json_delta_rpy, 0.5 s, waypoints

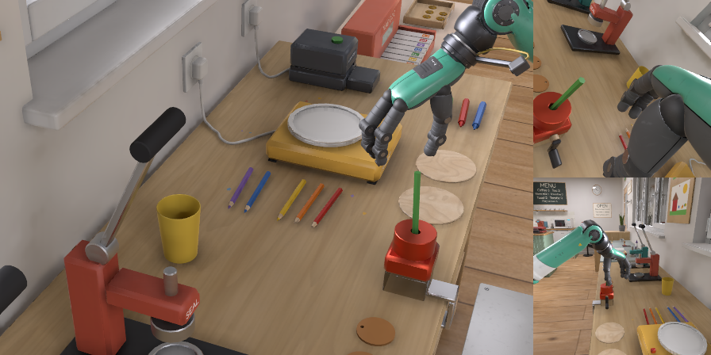R 245 -382 193, 2 -8 -100, 64 -76 7, 77, tips 21 9 153, 34 107 155, 9 107 155. Camera 1404 -194 887, -78 -29 -55, -36 93 2

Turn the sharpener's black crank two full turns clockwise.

{"arm": {"position": {"x": -4.8, "y": -25.8, "z": -55.6}, "rotation": {"roll": 12.6, "pitch": -30.5, "yaw": -8.2}, "thumb": {"thumb_x": 0.1, "thumb_y": -0.4, "thumb_z": 0.0}, "index": {"index_x": 0.0, "index_y": -0.7, "index_z": 0.2}, "middle": {"middle_x": 0.0, "middle_y": 0.2, "middle_z": 0.0}}}
